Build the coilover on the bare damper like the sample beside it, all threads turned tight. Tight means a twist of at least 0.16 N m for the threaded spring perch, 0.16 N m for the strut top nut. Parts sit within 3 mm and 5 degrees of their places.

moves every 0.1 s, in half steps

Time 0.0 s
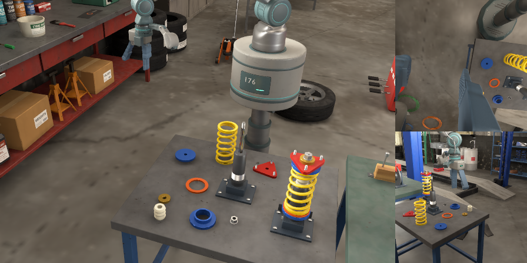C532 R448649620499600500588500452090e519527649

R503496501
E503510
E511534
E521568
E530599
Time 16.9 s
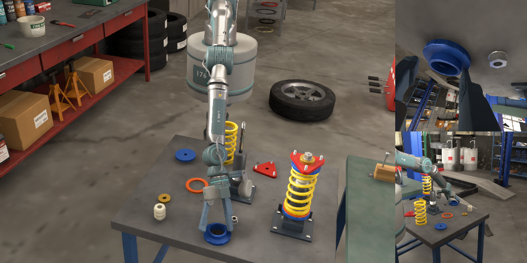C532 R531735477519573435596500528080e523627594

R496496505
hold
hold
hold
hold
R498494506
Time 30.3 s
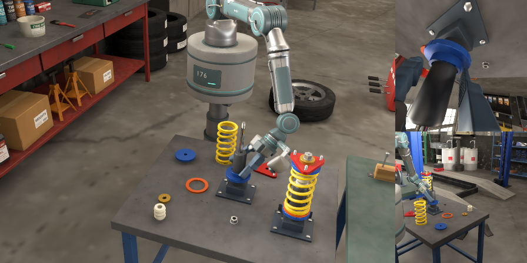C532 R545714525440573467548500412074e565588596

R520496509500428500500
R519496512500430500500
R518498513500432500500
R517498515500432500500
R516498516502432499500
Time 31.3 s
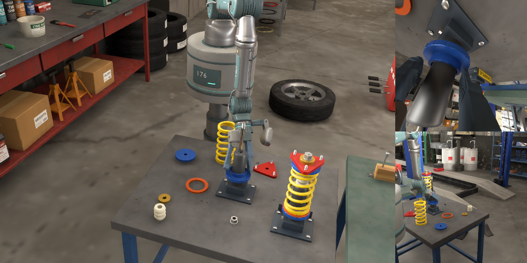C532 R553714534516573434597500524074e540573593

R500496523499426498500
R496496520498432499500
R493496512498448499478
R492496501500474500500
R491498495500492500500
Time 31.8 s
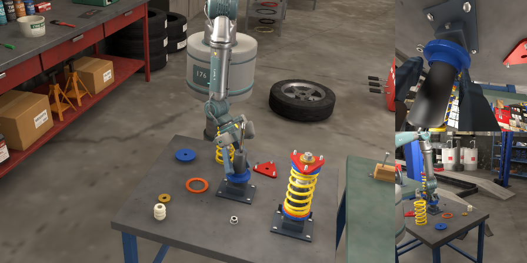C532 R551714538547573451573500568073e523574592

hold
hold
hold
hold
R503498497497516500500
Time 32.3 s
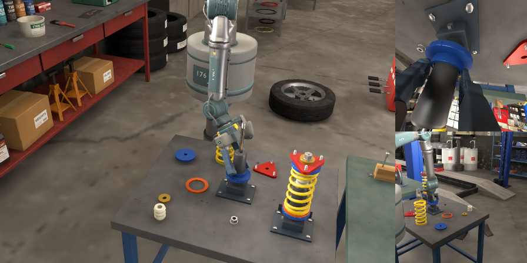C532 R551714537547573451572499569062e522575592

R503498491497534500500
R505498485500552500500
R501498481500566500500
R499498478500576500500
R496500477500578500500
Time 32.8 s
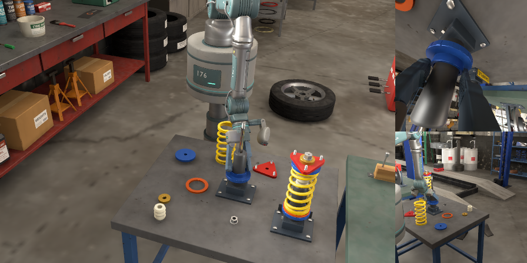C532 R551714532510573433599501516061e540573593

R493498480499574498500
R490498483498570498500
R487498485498568498500
R485498486498566498500
R484498488496566499500
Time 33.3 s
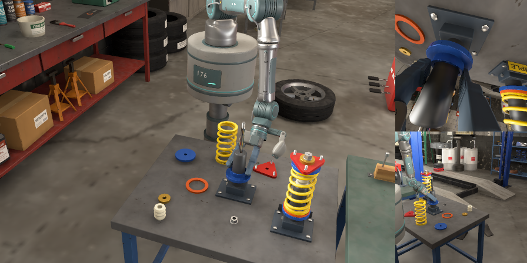C532 R548714528466574442587501451061e559576596

R482498491496566500500
R481498493496564500500
R478498495494568499500
R476498497496572499500
R480498501496562499500
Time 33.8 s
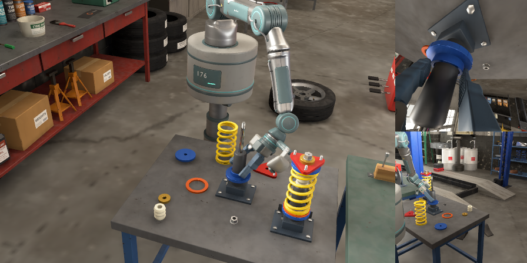C532 R543714526437574475538502408061e565588596

R485498503496542500513
R498498499496506500500
R510496495496468501500
R518496495496442501500
R522494500498430499500
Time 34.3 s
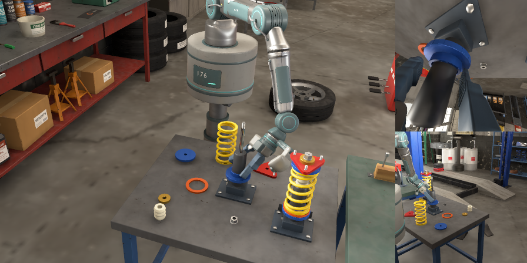C532 R545714525442573463554500416074e565588596

R521496507498428499500
R519496512498430499500
R517496514501432499500
R517496515502432499500
R515498517500432500500
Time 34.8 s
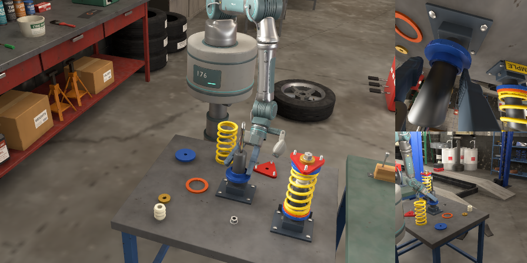C532 R550714528477573436594500466074e559576596

R514498518500432500500
R512496519499430498500
R509496521500428498500
R505496522498426498500
R502496520498424498500
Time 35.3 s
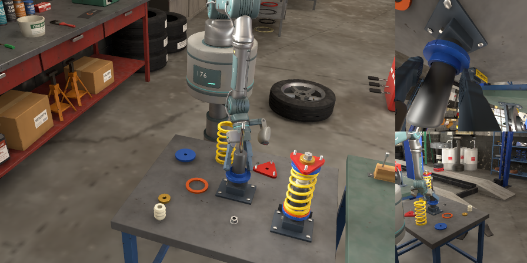C532 R553714534521573435595500531074e540573593

R499496520499426498500
R497494518498434499500
R495496513498448499478
R492498504500472500500
R493498496
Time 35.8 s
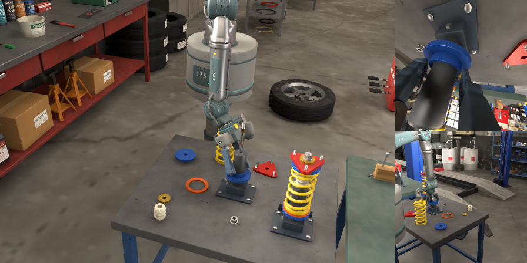C532 R551714537547573451573500569062e523575592

hold
hold
R500498500
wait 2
R503498497499516499500
R504498490499534499500
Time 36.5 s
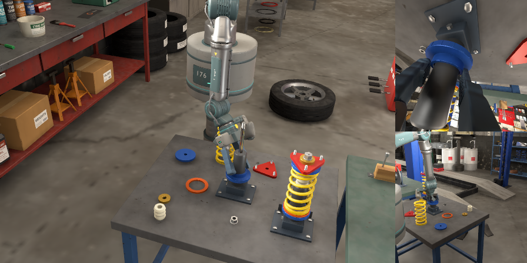C532 R551714537542573447578500562062e524575592

R505498485500552500500
R504498481500566500500
R500498479500574500500
R496498479498576499500
R493498480499574498500
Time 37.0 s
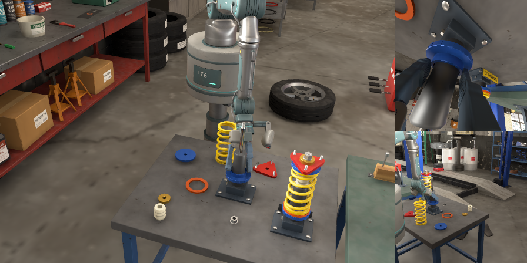C532 R551714531500573432600501502061e545574594

R490498483498572498500
R487498485498570498500
R485498486498566498500
R484498488497564499500
R481496491495566498500
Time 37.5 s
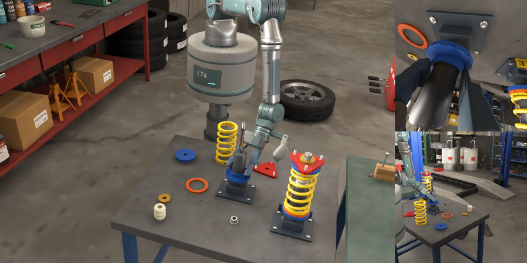C532 R548714527459574446580502440061e562578597

R480496494494566499500
R478498495494568499500
R477498498494572500500
R480498501496562499500
R485498503496542500513
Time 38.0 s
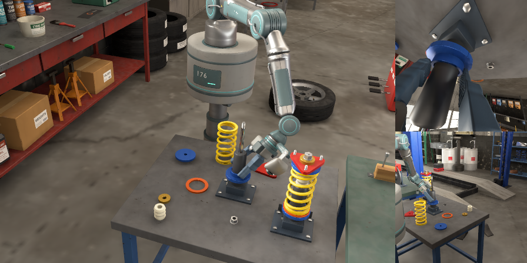C532 R543714526435573481530502405061e565592596

R498498499496506500500
R510496495496468501500
R518492495496442499500
R521494502498430499500
R520498509500428500500
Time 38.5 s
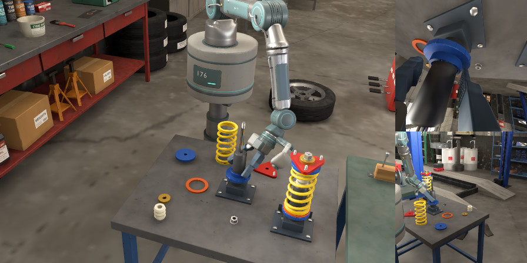C532 R546714526448573455565500424074e565585597

R519498512500430500500
R518496513500432500500
R517496515502432499500
R515498517502432499500
R512496519499430498500
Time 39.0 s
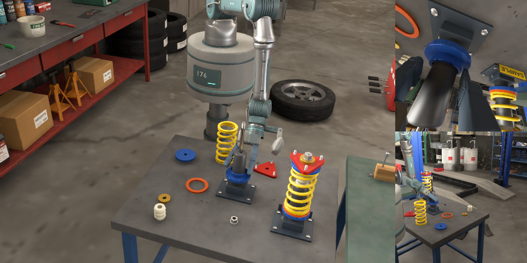C532 R551714529484573434598501478074e557575596

R512496519499430498500
R509496519500430498500
R506496520498426498500
R504496523498422498500
R499496522499426498500
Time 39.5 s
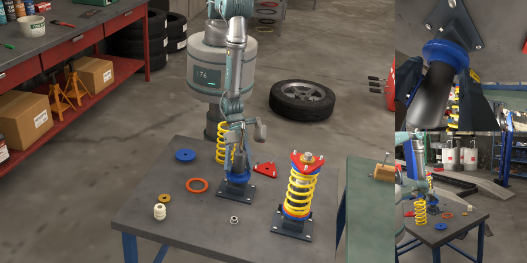C532 R553714536530573439590500544074e535574593

R496496520498434499500
R493496512498448499478
R492498501500472500500
R493498496500492500500
hold
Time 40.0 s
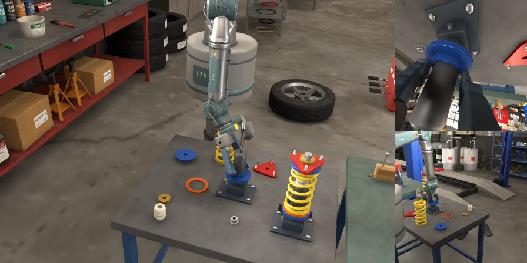C532 R551714537547573451572500569062e522575592

hold
hold
hold
R503498497499516499500
R503498491499534499500
R505498485500552500500
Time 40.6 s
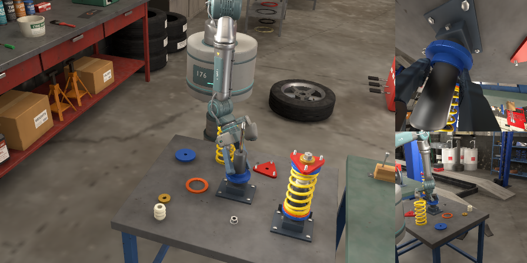C532 R551714536538573443583500555062e526574592

R503498482500566500500
R500498479500574500500
R496498479500578500500
R492498482500576500500
R489498485498570500500
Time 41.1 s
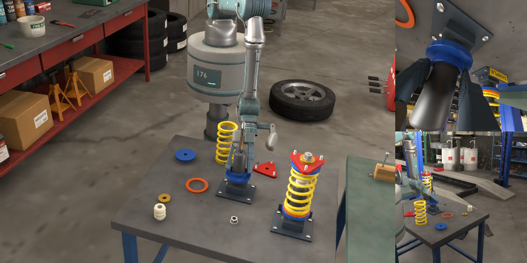C532 R551715530496573432600500494062e549574594

R487498487498568500500
R486498488498568500500
R484498490498566501500
R483498493498564501500
R482498495498566501500
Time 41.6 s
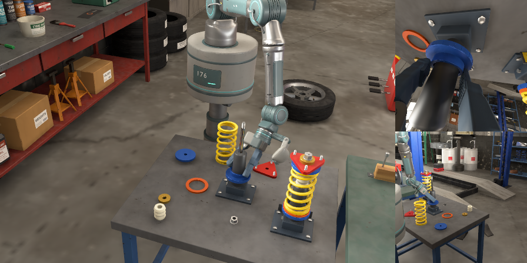C532 R546715527453574451572500431062e563580597

R479496497497570503500
R479496499496572502500
R482498502497562501500
R487498504497544501512
R500496500496506500500
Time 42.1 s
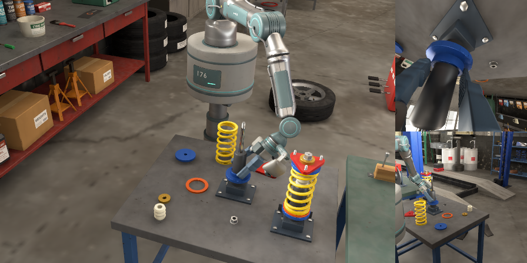C532 R542715526434573483526501403067e564594595

R512494495496466499500
R518492495498440499500
R519494501498432499500
R521498507500428500500
R520498513500430500500
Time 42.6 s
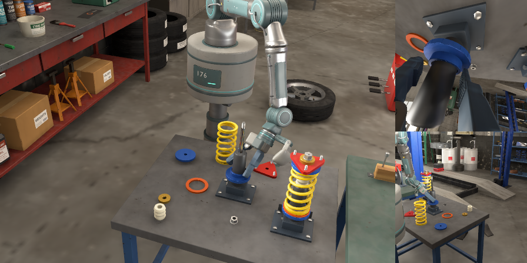C532 R547714526454573449575501433074e564582597

R518498515500432500500
R517498515502432499500
R514498515502432499500
R512496519499432498500
R512496520499430498500
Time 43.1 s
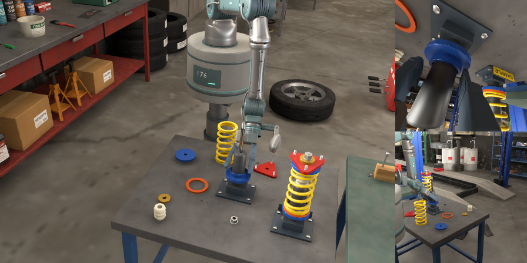C532 R552714531493573432600500491074e553575595

R509496521500428498500
R507496522498426498500
R502496522498424498500
R499496520500426498500
R497494518500434500500
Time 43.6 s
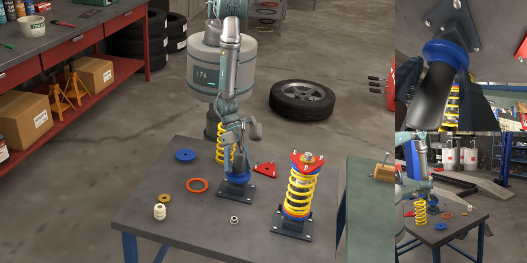C532 R552715537537574444584500555074e531574592

R493496512498448499478
R490498503498472499500
R491500498
hold
hold
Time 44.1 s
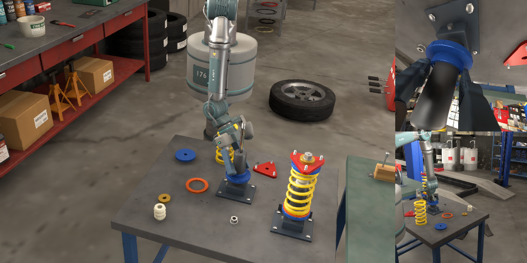C532 R551714537547573451572500569062e522575592

hold
hold
R503500497500516500500
R504500490500534500500
R505500485500552500500
R503500482500566500500
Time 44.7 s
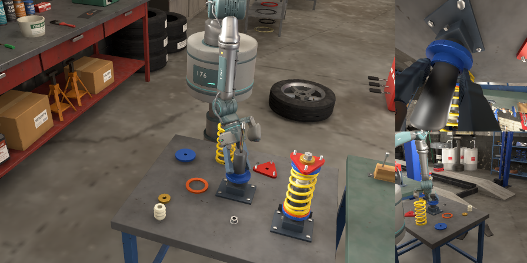C532 R551714535530573439590500544062e529574592

R499500478500576500500
R496500479500578500500
R492500482500574500500
R489500485498570500500
R487498487498570500500
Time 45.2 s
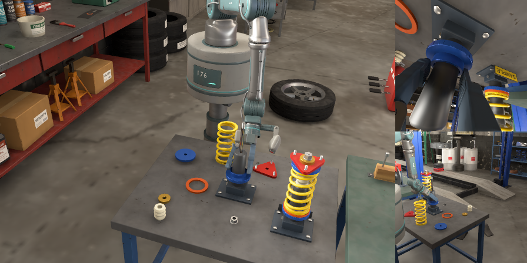C532 R550714529483573434597500475062e553575595

R486498488498568500500
R484498490498566501500
R483498493498566501500
R481498493498566501500
R479498497497568503500
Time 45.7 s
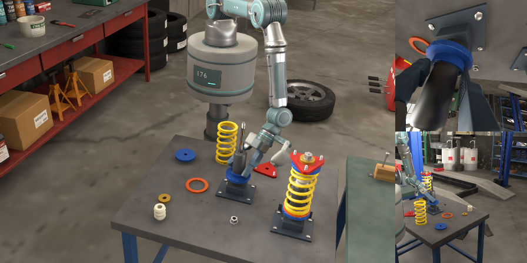C532 R545715526447574458562500421062e564582597

R477498498497572503500
R482498502497562501500
R487500504497542501512
R500498500497504501500
R512496495496466499500
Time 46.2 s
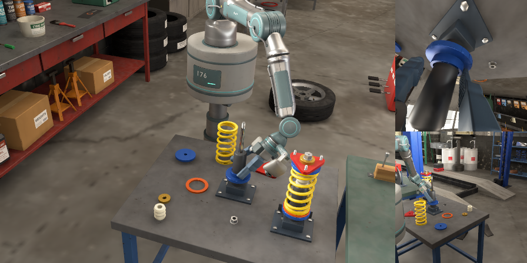C532 R543715526435573478533501406074e565594596

R520494496496442499500
R521494502498432499500
R520496509500428500500
R519498512500430500500
R518498513500432500500
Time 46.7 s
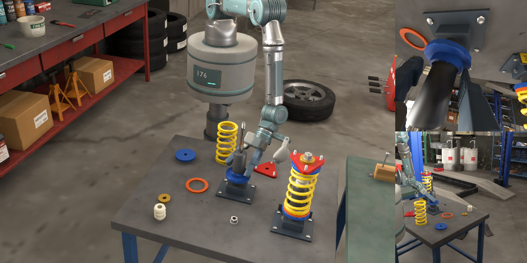C532 R548715527461573444582500443074e563580597

R517498515500432500500
R515496517500432500500
R514496518499432498500
R512496520499430498500
R507498521500428498500
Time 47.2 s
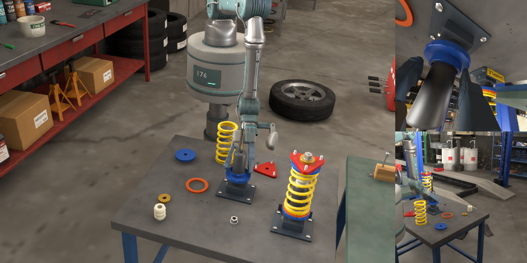C532 R552715532502573432600500504074e549574594

R506496520500426498500
R504494521500424498500
R501496523498426500500
R496496520498434499500
R493496512498448499478
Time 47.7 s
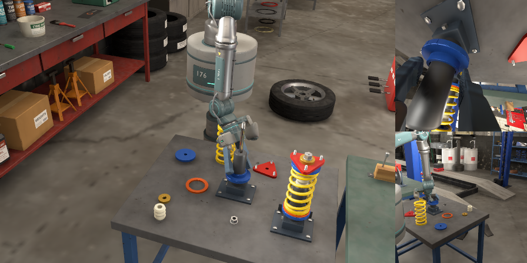C532 R552715538543573447578500563074e527574592

R490496503498472499500
R493498496
R498498496
R503498500500500500500
hold
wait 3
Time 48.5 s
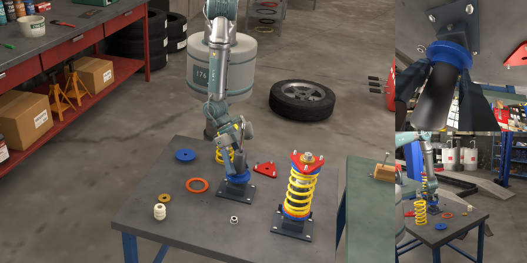C532 R551715537547573450573500569061e522575592

R504498496500514500500
R505498489500534500500
R506498484500552500500
R504498481498566499500
R501498478498574499500
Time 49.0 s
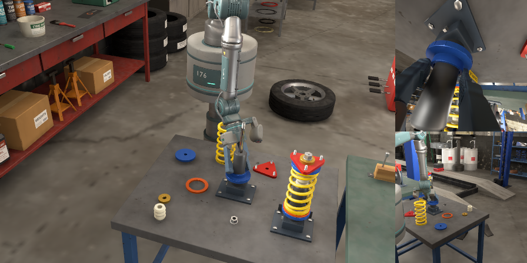C532 R551715534525573437593500537061e534574592

R496498477500578500500
R492498480500574500500
R489498483498570500500
R487498485498568502500
R485498487498568502500
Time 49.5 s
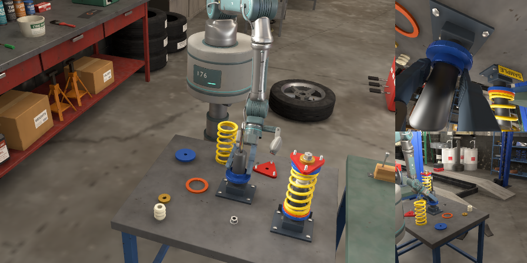C532 R550715529483573434597500475061e556576596

R484498489498566501500
R482498491498564501500
R481498493497564502500
R479498494497568503500
R477498498499572501500
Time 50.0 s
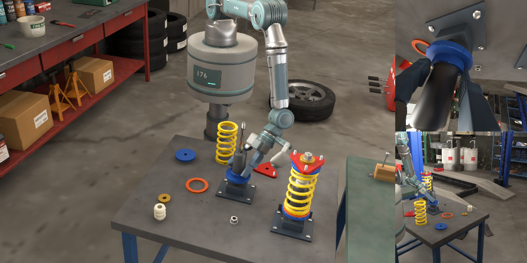C532 R545715526444573462556500417061e565585596

R480498501499562502500
R487498503499542502512
R500498500497504501500
R512496495498466501500
R518494497500442500500
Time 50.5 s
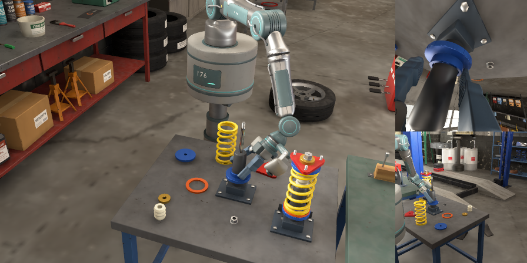C532 R543715525436573474538500407073e565591596

R521494502500432500500
R521496507500430500500
R520498513500430500500
R517498514500432500500
R517496515502432499500
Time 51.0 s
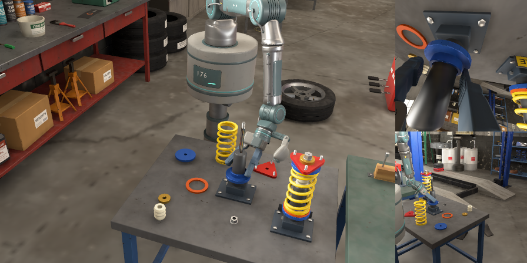C532 R549715527464573441586501448073e562579597

R515496514502432499500
R512496519499430498500
R510496520499430498500
R509498521500430498500
R506496520498426498500
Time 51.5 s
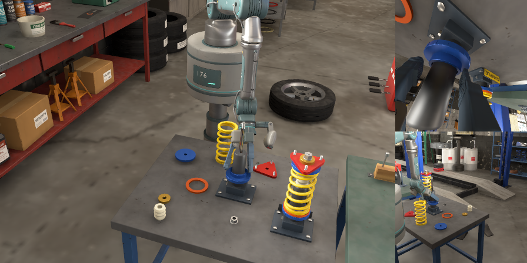C532 R552715532507574433599500510073e545574593

R504496523498424498500
R499494522499426498500
R496496520498432499500
R493496512498448499478
R492498501500474500500
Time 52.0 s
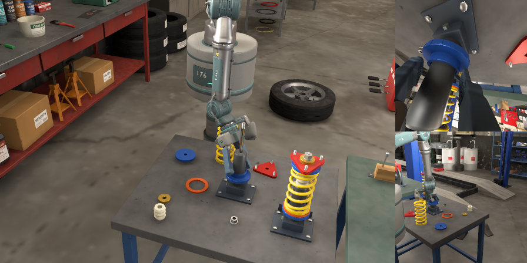C532 R552715538545573449575500566073e524575592

R493498496500492500500
R497498497
hold
hold
hold
hold
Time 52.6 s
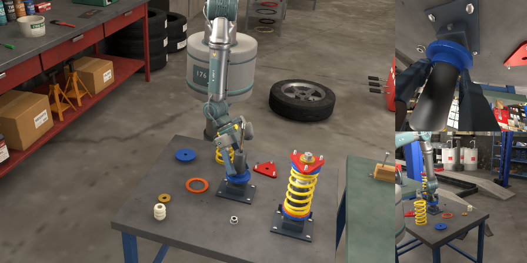C532 R551715537547573451573500569061e522575592

R503498497500516500500
R504498493500534500500
R505498485500552500500
R503498482500566500500
R499498481500574500500
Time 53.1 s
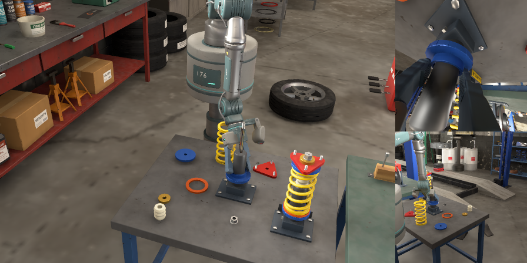C532 R551715533521573435595500530061e534574592

R495498479499578502500
R492498482498576501500
R489498485498570500500
R487498487498568500500
R486498488498568500500
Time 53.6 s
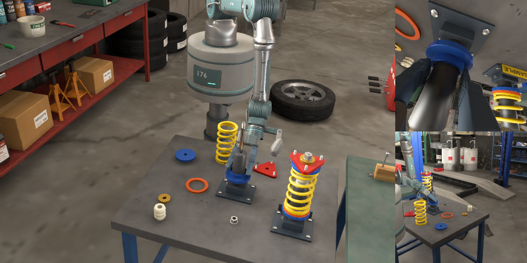C532 R549715528474573437593500462061e556576595

R484498490498566501500
R483498493498564501500
R482498495498564501500
R481496495497570503500
R479496499497574503500
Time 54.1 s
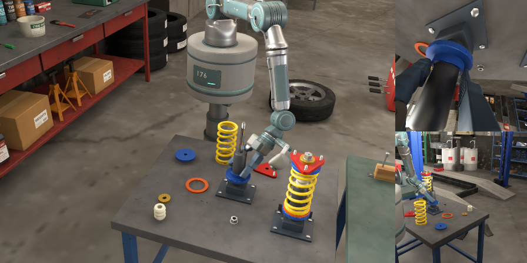C532 R544715526441573466550500413061e565585596

R482498502499562502500
R489498504499542502513
R502496501497504501500
R514494496498466501500
R520494496499442502500
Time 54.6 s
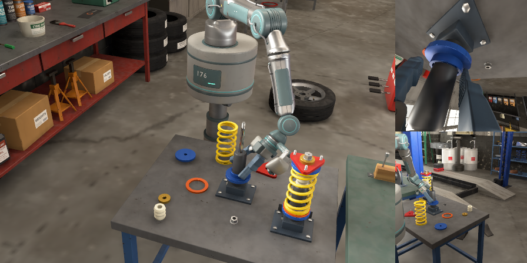C532 R544715525438573470543500410074e565591596

R521494502500432500500
R520496509500430500500
R519498512500430500500
R517498514501432499500
R515498516502432499500
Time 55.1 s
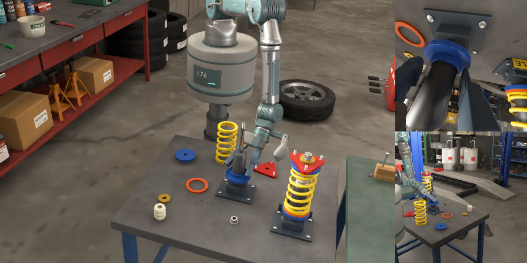C532 R549715527464573441586500448074e562578597

R515496517500432500500
R512496519499432498500
R512496520499430498500
R509498521500428498500
R506496520500426498500
